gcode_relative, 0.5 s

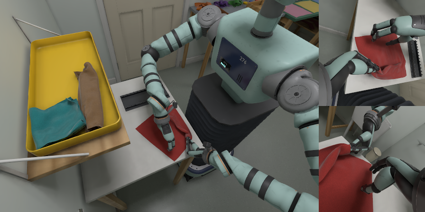R 409 86 40, -1 0 -100, 6 100 0, 47, tips 12 9 105, 18 69 106, 3 69 105. L 312 113 39, -28 -93 -25, -67 0 74, 0, tips 13 -44 103, 22 -39 105, 5 -43 107. Base. Camera 583 335 709, -26 -53 -80, -91 41 3

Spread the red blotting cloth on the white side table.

T1 G91 G1 X0.0 Y0.1 Z-18.7 A-0.2 B0.0 C0.1 S47.5
